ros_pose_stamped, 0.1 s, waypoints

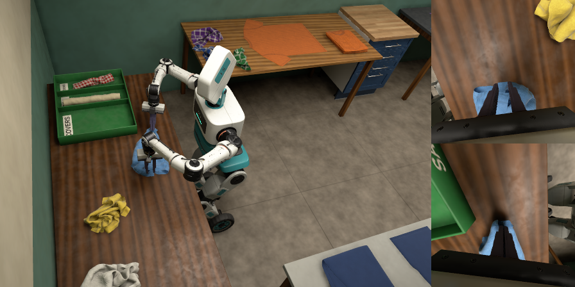R 371 -183 60, 10 24 -96, -91 41 1, 1. L 456 132 64, 0 1 -100, 99 -13 0, 26. Base. Camera 686 1254 1606, -31 -59 -74, -93 34 12
right_pose: {position: {x: 0.3706, y: -0.1832, z: 0.0602}, orientation: {x: -0.537, y: 0.833, z: 0.074, w: 0.110}}
right_gripper: {position: 0.0012}
left_pose: {position: {x: 0.4564, y: 0.1318, z: 0.0640}, orientation: {x: -0.751, y: -0.660, z: -0.001, w: 0.002}}
left_gripper: {position: 0.0264}
base: {forward: 0.0000, left: 0.0000, turn_left: 0.000}

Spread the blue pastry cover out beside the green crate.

right_pose: {position: {x: 0.3704, y: -0.1829, z: 0.0600}, orientation: {x: -0.533, y: 0.834, z: 0.076, w: 0.116}}
right_gripper: {position: 0.0000}
left_pose: {position: {x: 0.4572, y: 0.1268, z: 0.0561}, orientation: {x: -0.750, y: -0.661, z: -0.002, w: 0.003}}
base: {forward: 0.0001, left: 0.0000, turn_left: 0.000}
